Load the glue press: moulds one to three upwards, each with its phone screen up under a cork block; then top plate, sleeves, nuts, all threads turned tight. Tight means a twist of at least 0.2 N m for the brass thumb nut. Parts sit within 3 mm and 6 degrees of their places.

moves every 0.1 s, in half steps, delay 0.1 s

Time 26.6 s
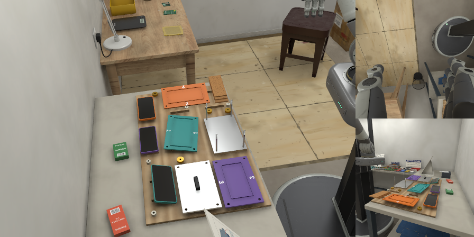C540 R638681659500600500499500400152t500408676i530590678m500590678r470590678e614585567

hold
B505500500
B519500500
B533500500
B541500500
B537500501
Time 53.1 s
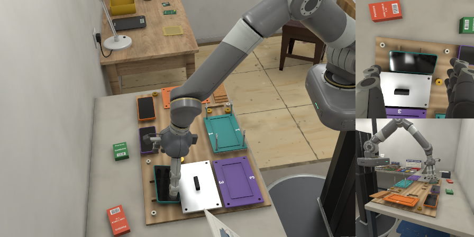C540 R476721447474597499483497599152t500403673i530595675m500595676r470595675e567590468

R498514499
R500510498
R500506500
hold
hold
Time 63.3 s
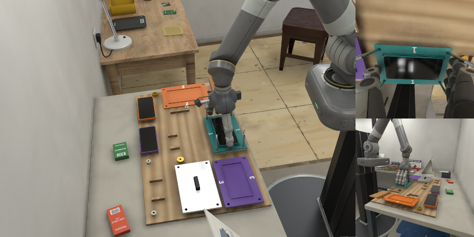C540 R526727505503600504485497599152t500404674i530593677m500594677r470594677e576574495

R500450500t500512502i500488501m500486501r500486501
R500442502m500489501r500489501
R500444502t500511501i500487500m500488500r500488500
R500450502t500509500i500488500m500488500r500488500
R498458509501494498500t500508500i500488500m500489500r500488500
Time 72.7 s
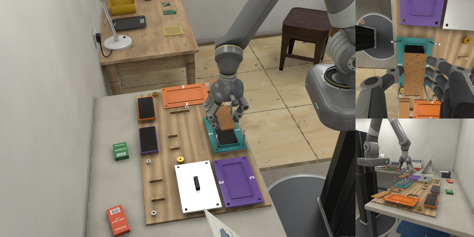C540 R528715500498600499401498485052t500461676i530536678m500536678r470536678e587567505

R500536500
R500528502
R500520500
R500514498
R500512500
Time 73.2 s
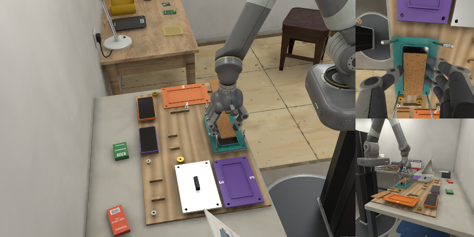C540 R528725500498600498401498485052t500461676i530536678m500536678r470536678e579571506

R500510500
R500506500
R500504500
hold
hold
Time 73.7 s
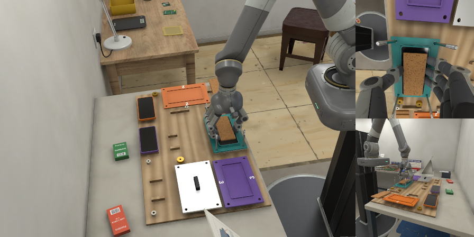C540 R527727500498600498401497485052t500461676i530536678m500536678r470536678e577572506

Rt500505499m500497500r500498500
Rt500502500i500499500m500499500r500499500
Rt500499500i500501500m500501500r500501500
Rt500498500i500502500m500502500r500502500
Rt500497500i500504500m500504500r500504500
Rt500496500i500505500m500505500r500505500
Rt500496500i500505500m500506500r500507501
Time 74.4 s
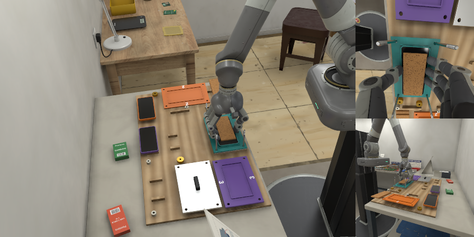C540 R528727500497600498401497485056t500458676i530538678m500537678r470537677e577572505

hold
Rr500502500
hold
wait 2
R500490500
R500478500
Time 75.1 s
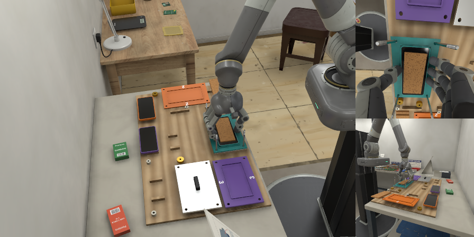C540 R528728500498600498401498485065t500455676i530543678m500543678r470543678e577572506

R500464500
R500452502500502500500t500496500i500504500m500504500r500505500
R496446507500510500500t500487500i500513500m500513500r500513500
R491448515500520498500t500480500i500520500m500520500r500520500
R486452524498532499500t500474500i500525500m500525500r500525500
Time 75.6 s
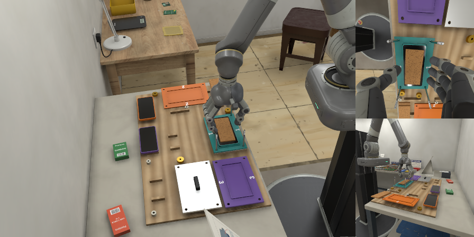C540 R527717501497600498401497488073t500451676i530547678m500547678r470548678e586567506

R481458532498542499500t500475500i500525500m500524500r500527500
R478466536498550499500t500471499i500526500m500526500r500527500
R475474539498554500500t500478500i500515501m500515501r500515501
R475480541498556500500t500485499i500509500m500508500r500508500
R476484543498556500500t500495499i500505499m500505499r500504499
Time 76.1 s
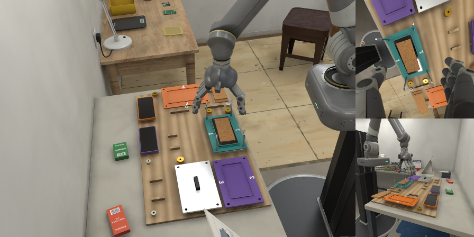C540 R522706509497600497405498530150t500412677i530586679m500586679r470587678e591565507

R476490543498556500500m500504499r500503499
R475494541499558502500
R475498541499558502500i500501500
R475498541499556502500
R476500543499556502500
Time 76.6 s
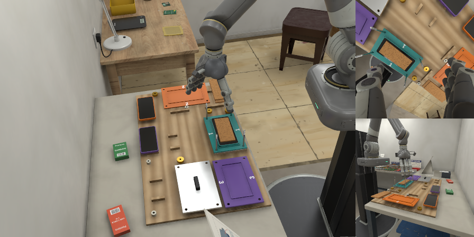C540 R515703521494600497435499576152t500408676i530591678m500590678r470590678e589566508

R475502541499556502500
R475504541499556502500
R475504541499556504500
R478508543501556504500
R475508541501558504500
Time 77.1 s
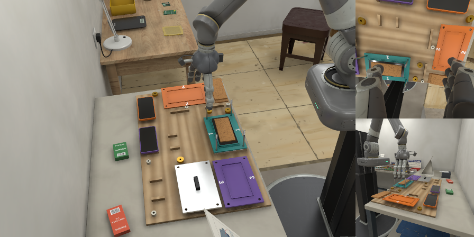C540 R508704533491600499485500599152t500408676i530591678m500591678r470590678e583569508

R475510539501558504500
R475510541501556504500
R475512541501556504500
R475514541501556504500
R475516539501556504500
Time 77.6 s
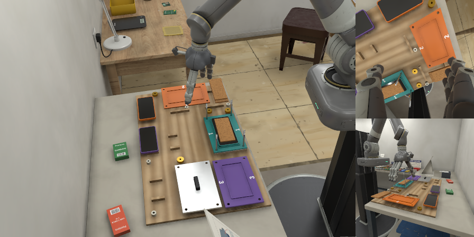C540 R501707545490599505540500592152t500408676i530591678m500591678r470590678e574574506

R475518539502556501500
R475520541502556501500
R475522539503556503500
R477526541503554503500
R477528539503552503500
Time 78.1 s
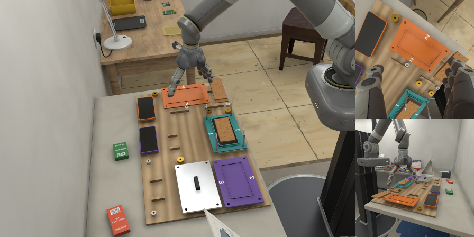C540 R494712556492599511582500557152t500408676i530591678m500591678r470590678e562583502

R477530533502546501500
R482530527502538501500
R489530521502528501500
R492528517502520501500
R494526510502512501500
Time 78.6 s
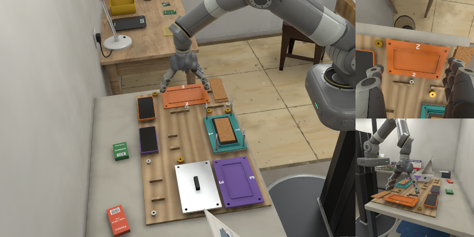C540 R489721565497599516598500520152t500408676i530591678m500591678r470590678e551595499

R497522503
R500516500500500500500
R500510500500500500500
hold
hold
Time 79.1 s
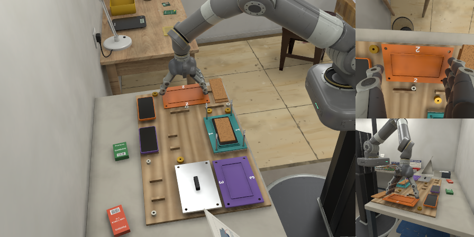C540 R488726566497599517599500514152t500408676i530591678m500591678r470590678e548600499

R502500500
hold
Rt500495498i500504498m500504498r500504498
Rt500487492i500512492m500513492r500513492
Rt500479486i500519487m500520486r500520486
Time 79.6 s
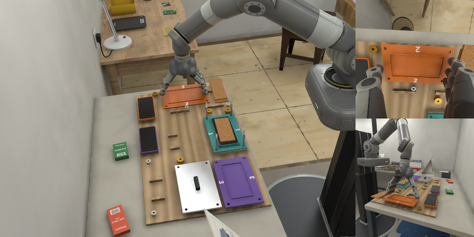C540 R489726566497599517599500514152t500407675i530591678m500591677r470591677e548600499

Rt500477482i500523485m500524484r500524484
Ri500518488m500517489
hold
Rr500503498
hold
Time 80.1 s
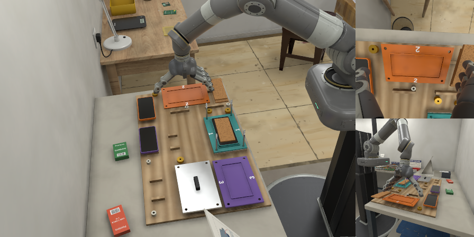C540 R489726566497599517599500514152t500383658i530617661m500618661r470617661e548600499

hold
R500508500t500504503i500495502m500495502r500496502
R500518502t500502502i500499501m500499501r500499501
R501522504t500503503i500497502m500497502r500497502
R501522504t500500501r500499501
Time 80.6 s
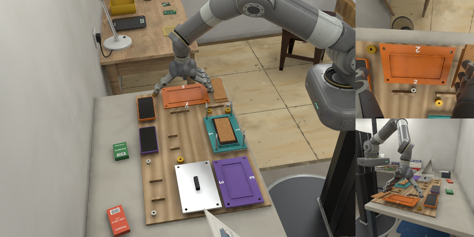C540 R489729566497599516599500514152t500382658i530616662m500616662r470616662e547601500

R500518502t500502502i500497502m500497502r500497502
R500516502i500500499m500500499r500500499
R500512502t500504503i500499500m500499500r500499500
R500510502t500501501
R499508502
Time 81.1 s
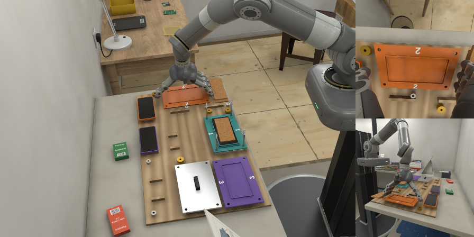C540 R489733567497599517599500514152t500385660i530613663m500613663r470614663e545604501

R499506502
R500504500
R500504500
hold
hold
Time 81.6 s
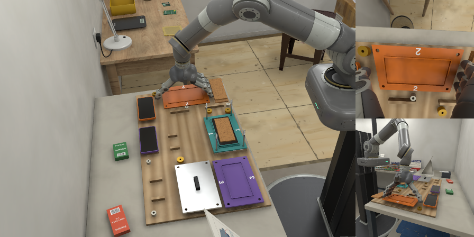C540 R489735567497599517599500514152t500385660i530613663m500613663r470614663e545605501

hold
R498498499
R493500498
R492500500
R494500500
R496500499
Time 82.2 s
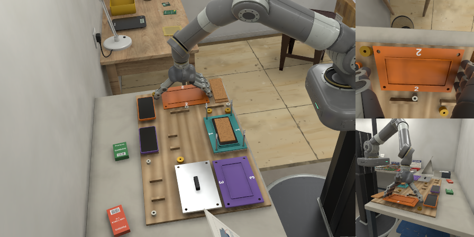C540 R487735567497599517599500514152t500385660i530613663m500613663r470614663e544605501

hold
hold
hold
R502500500
R506500499500500498500
R508502500499498496500
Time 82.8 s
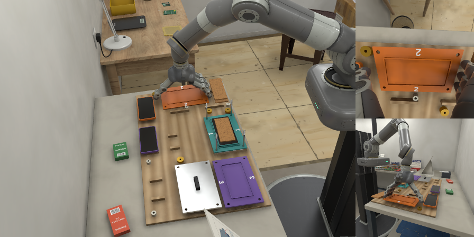C540 R487735567497599517599500514152t500385660i530613663m500613663r470614663e544606501

R506504500501498496500
R502506501
R500508500
R500506502
R500504502
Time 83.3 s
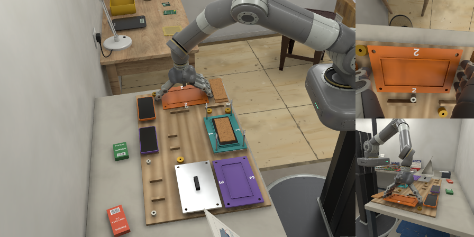C540 R488736567500599517599498515152t500385660i530613663m500613663r470614663e543607501

R500502500
hold
Rt500505504i500495503m500495503r500495503
Rt500506505i500495504m500495504r500495504
R500502500t500506505i500495504m500495504r500495504
Rt500501501i500499500m500499500r500499500
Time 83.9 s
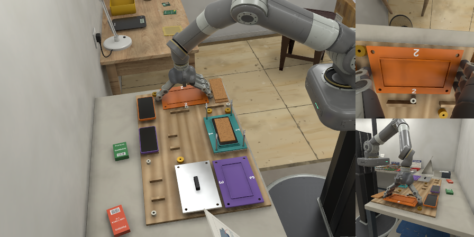C540 R488737567500599517599498515152t500388663i530610665m500610665r470611665e543607501

Rt500505503i500498501m500498501r500497501
Rt500509505i500496502m500495502r500495502
Rt500513507i500493504m500493504r500493504
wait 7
R502492500
R504480499500498498500
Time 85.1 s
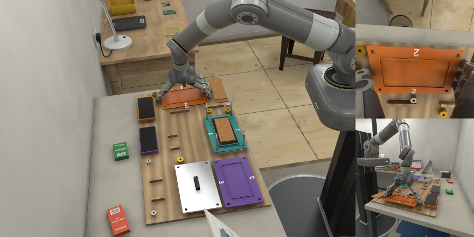C540 R488737567500599517599498515152t500390664i530609665m500609665r470609665e543607501

R505464495500496500500
R508452490498492500500
R513442478498484499500
R521438468498476499500e544438495
R528442456498468499500
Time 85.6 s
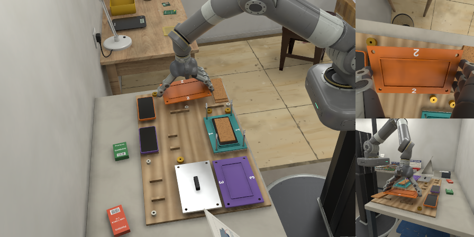C540 R491725563499599516597498525152t500390664i530609665m500609665r470609665e549599499

R534446448496462499500
R537454443495460497500
R539462441497458497500
R538468439497456497500t500510506m500493504r500493504
R538472437495456495500
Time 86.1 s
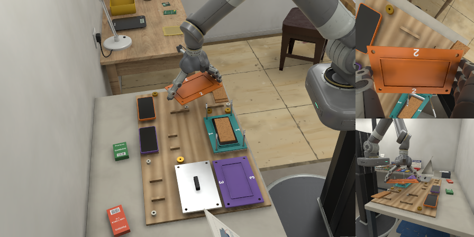C540 R500712548494599511580498560152t500390664i530609665m500609665r470609665e565581497

R538478439495456495500
R538482437497456495500
R540484436497456495500
R540486436497456495500
R540490438497454495500
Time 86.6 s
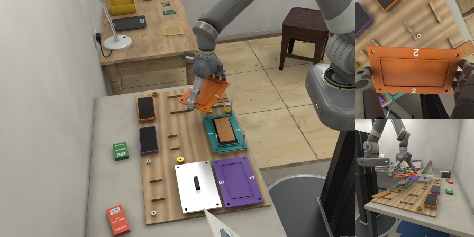C540 R511706530494600506547498588152t500389664i530609666m500609666r470609665e580571498

R540494436499454494500
R540498436499456494500
R538502437499458494500
R534506446499462494500
R529508453499466496500
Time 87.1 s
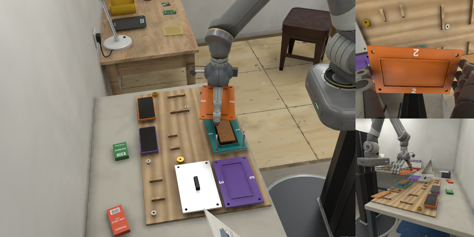C540 R522706513497600503506497600152t500389664i530609666m500609666r470609665e590566497

R523512461499474496500
R517514471499480496500
R510518483500488498500
R505518495
R501514498
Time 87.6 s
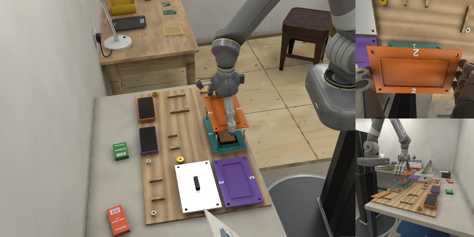C540 R527710505499600503486497599152t500389664i530609666m500609666r470609665e591565496

R500508500498500500500
R500504500
hold
hold
hold
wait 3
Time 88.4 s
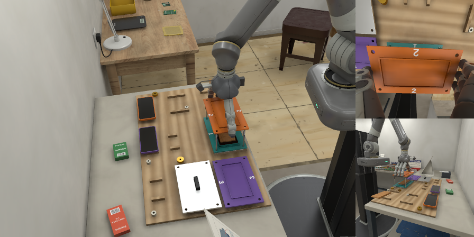C540 R527712505499600502486498599152t500389664i530609666m500609666r470609665e590566496

R500500500
R498504500
R498506500
R500506500
R500506500
R500508500
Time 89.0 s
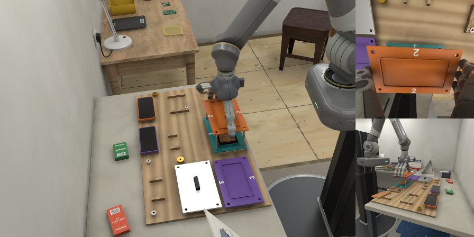C540 R527713505499600502486498599152t500389664i530609666m500609666r470609665e588567495

R500510500
R500510500
R500510500
R500510500
R500510500
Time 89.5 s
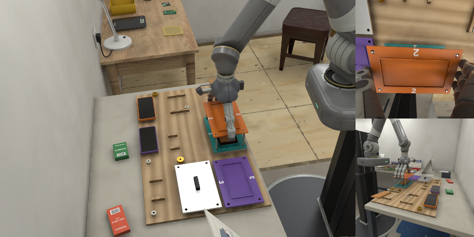C540 R526716505499600502486498599152t500389664i530609666m500609666r470609665e586568495

R502510500
R502510500
R500510500t500509505r500493504
R500510500
R500510500
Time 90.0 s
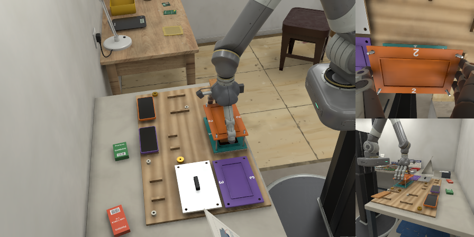C540 R527720504499600502486498599152t500389664i530609666m500609666r470609666e583569494

R500508502
R500506500
hold
R500500500
hold
hold
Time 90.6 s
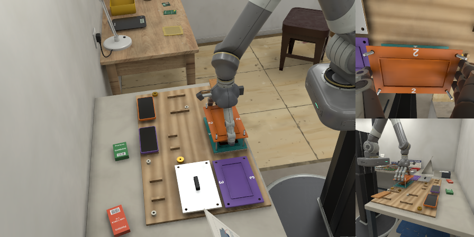C540 R527722505499600502486498599152t500389663i530608666m500608666r470608666e582570494

R500510500
R500520500502500500500
R500526500
R500526500
R500522502
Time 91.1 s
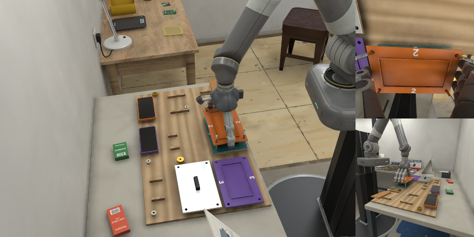C540 R527726504499600503486497599152t500389663i530608666m500608666r470608666e578572493

R500516502
R500512500t500511507
R502508500
R500506500500500502500
R500504500
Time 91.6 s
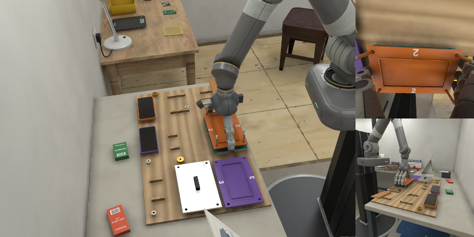C540 R527730505499600503486497599152t500389664i530608666m500608666r470608666e574575493

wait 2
Rt500505503i500497501m500497501r500497501
Rt500500499i500501500m500501500r500500501
Rt500498499i500502499m500502499r500502499
Rt500497498i500503498m500503498r500503498
Rt500496497i500504497m500504497r500504497
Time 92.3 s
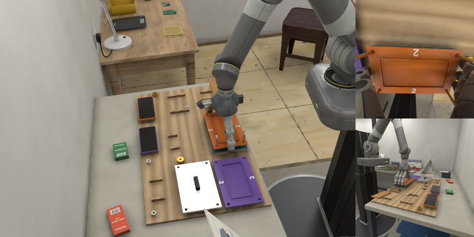C540 R527731505498600503486497599152t500388662i530610665m500610665r470610665e574575493

Rt500497497i500503498m500503498r500503498
Ri500502499
hold
hold
Ri500501500m500501500
Rr500501500
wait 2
R500496500
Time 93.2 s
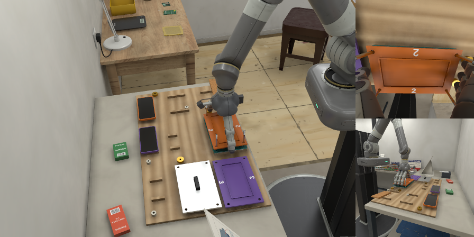C540 R527731505498600503486497599152t500384659i530615663m500615663r470615663e574575493

R500490500
R500482500
R500476500
R500470500
R499466502500498500500t500505504i500497501m500497501r500497501
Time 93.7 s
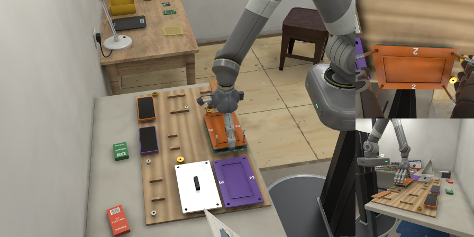C540 R527726505498600503486497599152t500384659i530615663m500615663r470615663e577573493

R495462503500496498500t500513510i500489507m500489507r500489507
R491460504500494498500m500489508
R484462510500490500500t500512509i500489508m500489508r500489508
R477464514500488500500t500511508i500488508m500487508r500488508
R469468516500484500500t500511507i500488508m500487508r500488508
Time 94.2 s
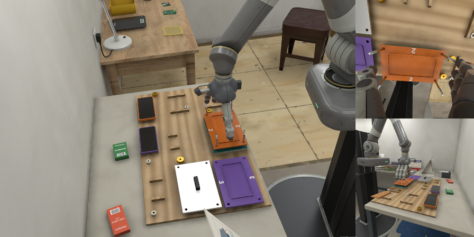C540 R524716506498600502480497598152t500396669i530603671m500602671r470603671e584569495

R464470519500478500500t500514506i500488506m500488506r500488506
R458474523500476500500t500514503i500488503m500489503r500488503
R455480526500476500500t500509501i500488501m500489501r500488501
R453486524500474498500t500501500i500487500m500488500r500487500
R453490524500474500500t500492499i500488500m500489500r500488500
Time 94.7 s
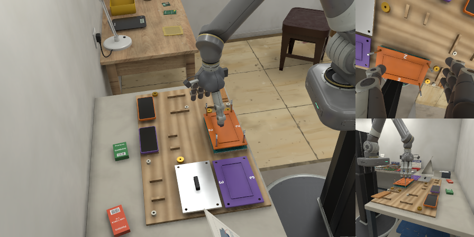C540 R513709512498600502459497591145t500414676i530583678m500583678r470582678e583569499

R455492526500474500500t500496500i500488500m500489500r500488500
R455494526500474500500t500508500i500488500m500489500r500488500
R453496526500474500500t500513501i500487500m500489500r500488500
R453498524500474500500t500512500i500487500m500489500r500488500
R453500524500474502500t500511499i500487500m500489500r500488500
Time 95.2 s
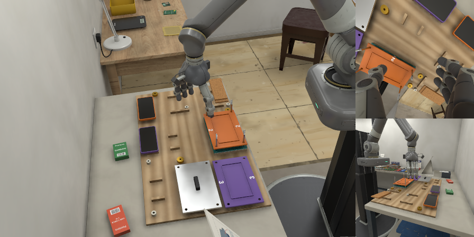C540 R500707519498600501437498578124t500418677i530563678m500565678r470563678e575573503

R453502526500472502500t500512499i500495500m500488500r500489500
R453502526500472500500t500513499i500495500m500495500r500495500
R453504526500474500500t500513500i500496500m500495500r500496500
R453506524500474502500t500513500m500497500
R453506526500474502500t500513500m500497500
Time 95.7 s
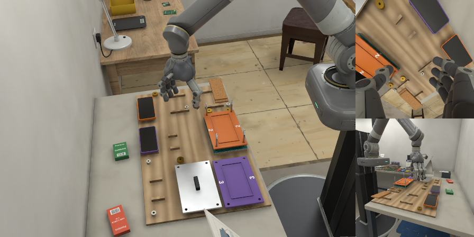C540 R486708527498600501419498558095t500435676i530552678m500553678r470552678e566579508

R453506526500474500500t500502500i500498500m500499500r500498500
R455508526500474500500t500504500i500496500m500496500r500496500
R454510524500474500500t500504500i500499500m500499500r500500501
R453510524500474502500r500501500
R453512526500474502500t500501500r500501500
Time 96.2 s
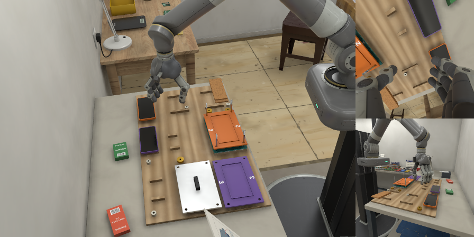C540 R474710534498600501407498536083t500444676i530549678m500550678r470550678e558588514

R455512526500474502500t500506500i500498500m500497500r500497500
R455514526500474500500t500502500i500501500m500501500r500501500
R454514524500474500500m500501500r500501500
R454516524500474502500
R458516523500476502500
